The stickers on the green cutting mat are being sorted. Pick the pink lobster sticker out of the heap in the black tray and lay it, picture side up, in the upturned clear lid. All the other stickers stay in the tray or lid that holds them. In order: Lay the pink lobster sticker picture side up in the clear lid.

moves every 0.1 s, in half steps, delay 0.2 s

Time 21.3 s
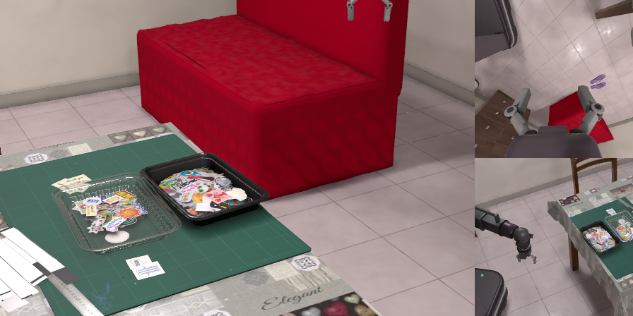C525 R575616684500600500401500515070e598567673

hold
R493500492500502500500
R484500481500504500500
R472500467500506500500
R461500453500508500500
R448500436500512500500
R440500427500514500496
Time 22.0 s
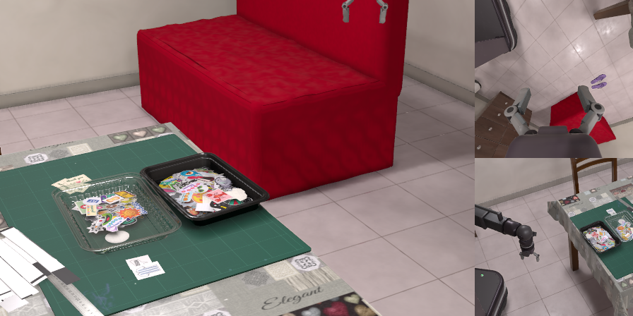C525 R571616679500600500402500518070e595567670

R435500421500514500500
R433500419499514502496
R433500419499514502500
R435500421500514500500
R435500421500516500500
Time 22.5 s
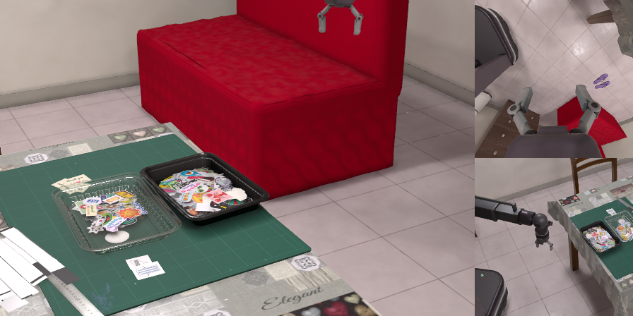C525 R554616658500600500405500531065e580567653

R435500421499516502497
R435500421499514502500
R435500421500514500500
R433500419500514500500
R435500421499514502500
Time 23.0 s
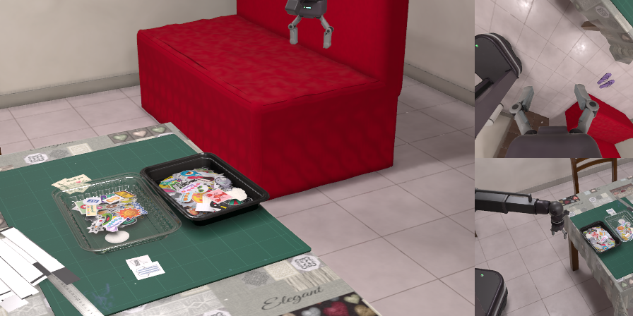C525 R536616636500600500410500544062e563567635

R436500422499516502500
R436500419500516500496
R433500419500514500500
R433500419499514502496
R436500422497514500500
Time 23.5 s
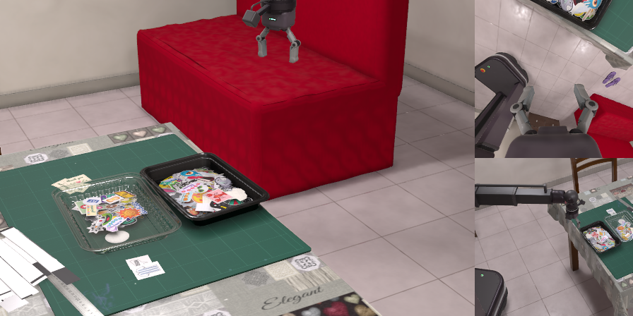C525 R518616614500600500418500557058e545567615

R435500421498514499500
R433500419500516500500
R433500419500516500500
R440500427500512500500
R448500436499512502497
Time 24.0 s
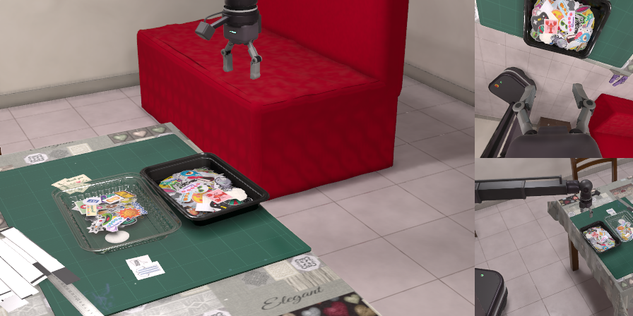C525 R500616592500600500427500568057e526567596

R460500450499510502500
R471500466500506500500
R483500480500504500500
hold
R500500497
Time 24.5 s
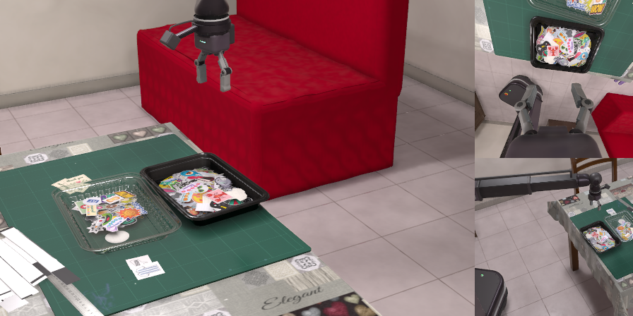C525 R488616578500600500433500574054e513567582

hold
R500500500
R500502500
R500510500e502512501
R500522500e500522500
R500534500e500534500
R500544500e500540500
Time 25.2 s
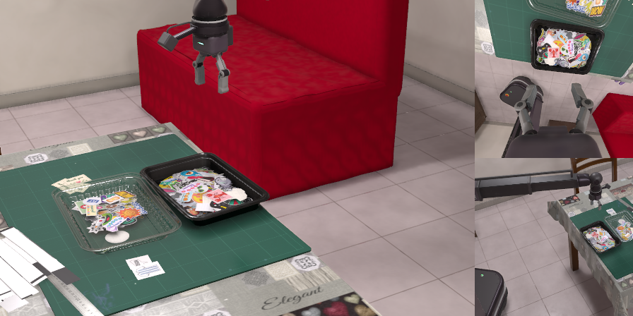C525 R488617577500600500433500574054e513568581

R500552500e500544500
R500556500e500544500
R500556500e500544500
R500558500e500542500
R500558500e500544500
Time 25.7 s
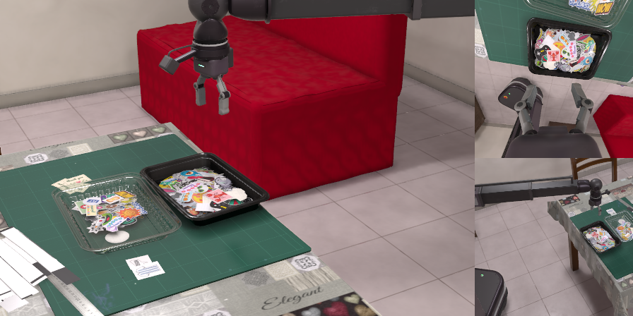C525 R488628577500600500433500574054e513579581

R500556500e500544500
R500554500e500542500
R500558500e500544500
R500556500e500542500
R501558498e500542500
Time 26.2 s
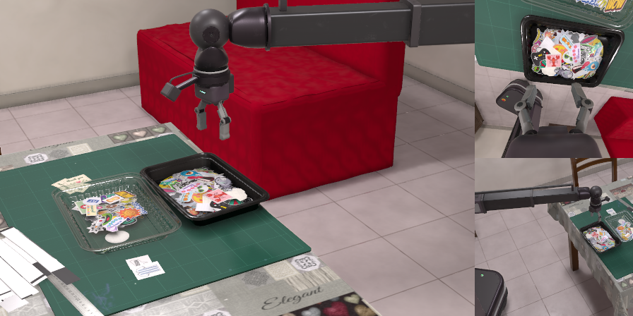C525 R488641577500600500433500574054e513592581

R501556498e500544500
R500556500e500542500
R500556500e500544500
R500556500e500544500
R498554499e500542500
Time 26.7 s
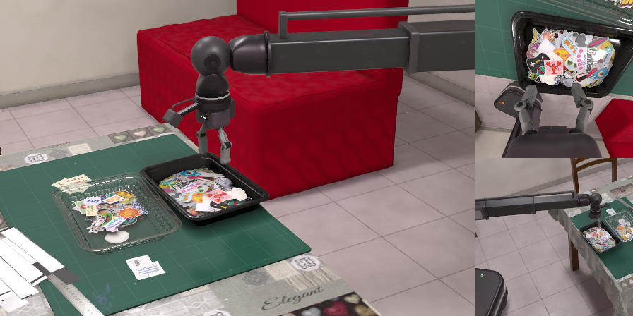C525 R488653577500600500433500574054e513604581

R498550499e500542500
R500542500e500542500
R500526500e502526501
hold
R500500500
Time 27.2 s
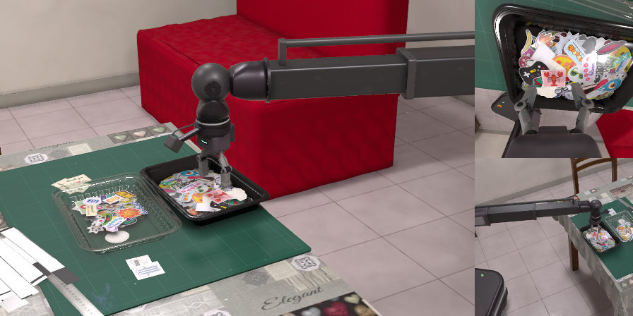C525 R488665577500600500433500574054e513617581

hold
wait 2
R508500503
R513500510
R510498507
hold
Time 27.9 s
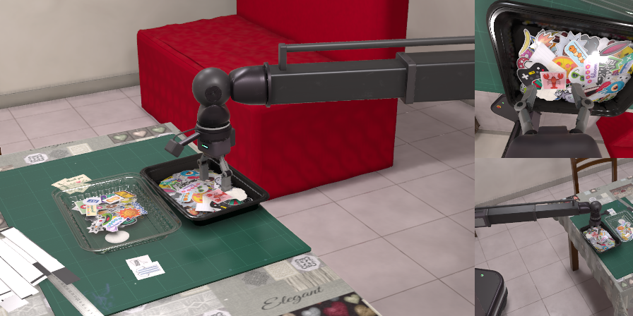C525 R488667577500600500433500574054e513618581

hold
hold
R500502500
R500512500e500512500
R500526500e500526500
R500536500e500536500
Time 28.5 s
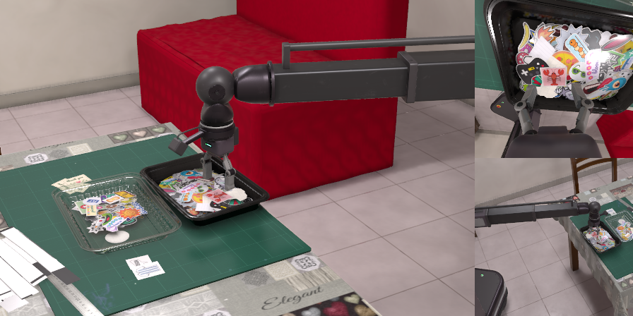C525 R490667578500600500433500574054e514618582

R500534500e500534500
R500522500e500522500
hold
hold
hold
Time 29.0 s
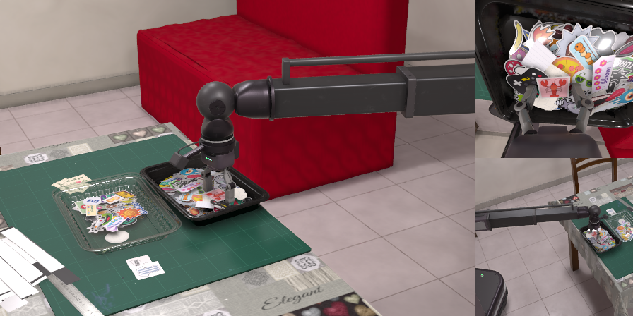C525 R490674579500600500433500574054e514625582

hold
hold
R501500498500500500490
hold
hold
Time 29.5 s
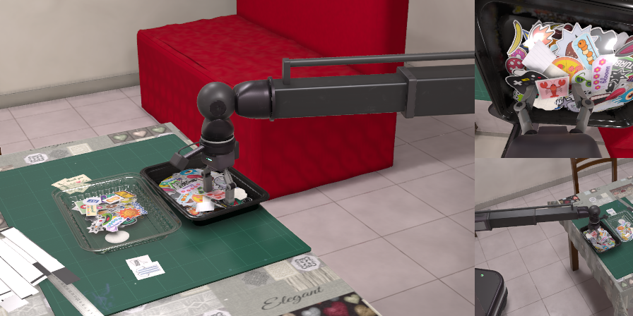C525 R490674579499600500433499574054e514625582

hold
hold
hold
R498504499498500496496
hold
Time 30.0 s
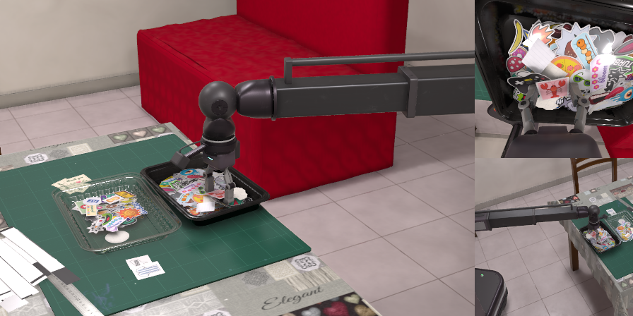C525 R490674579498600501433498574047e515625582

hold
R500504497
hold
hold
R500504497500500497508
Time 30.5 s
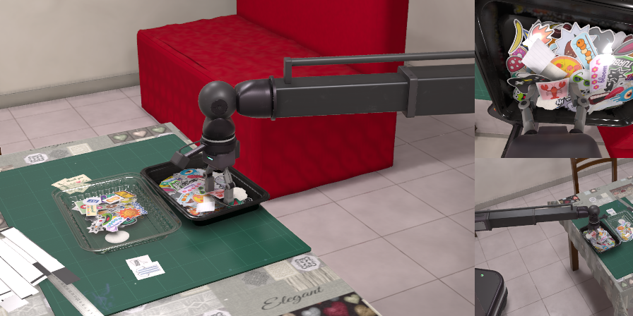C525 R490674579498600500433499574046e515625582

hold
hold
R498502499
R498492499e494490501
R498476499e494474501
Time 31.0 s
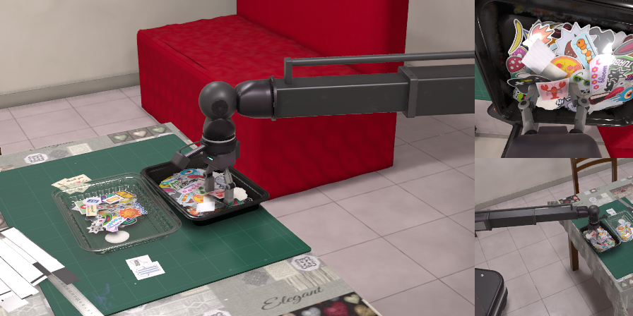C525 R490674579498600501433498574046e515625582

R498458499e497460500
R500500500e500490500
R500522500e502522501
hold
hold
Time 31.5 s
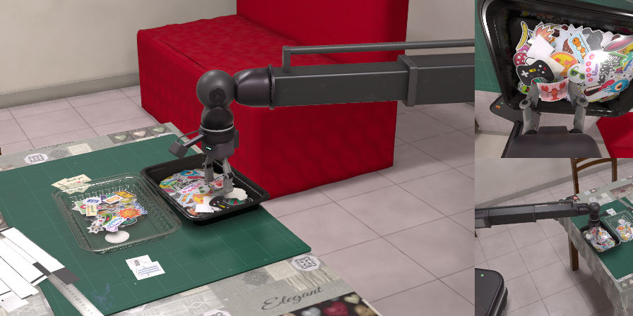C525 R490669579500600500433500574044e514620582

hold
hold
hold
hold
R500492500e501492498
R500476500e501476498
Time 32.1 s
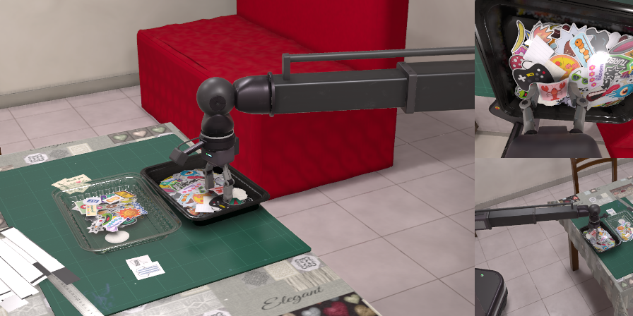C525 R490672579500600500433500574044e514623582

R501462498e501462498
R501456498e501458498
R500464500e500464500
R500478500e500478500
R500494500
